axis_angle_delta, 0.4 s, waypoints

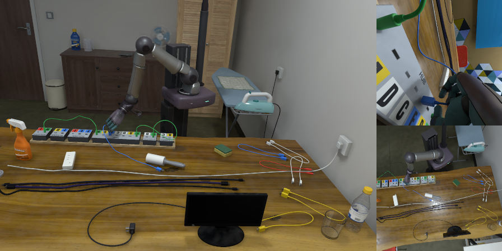R -6 -505 838, -32 -58 -75, 88 -48 0, 7, tips 17 31 106, 18 62 107, 7 43 70, -10 40 61, -22 41 54. Base. Camera 1530 -936 1647, -76 49 -43, 51 85 7

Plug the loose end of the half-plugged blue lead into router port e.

position: 1.7 3.3 5.1; rotation: -0.89 0.42 -0.21 0.2; gripper: 1.9; thumb: 0.0 -0.8 0.0; index: -0.1 0.9 0.0; middle: 0.0 0.0 0.5; ring: 0.0 0.1 0.5; little: 0.1 -0.2 0.5
base: 0.0 0.0 0.0
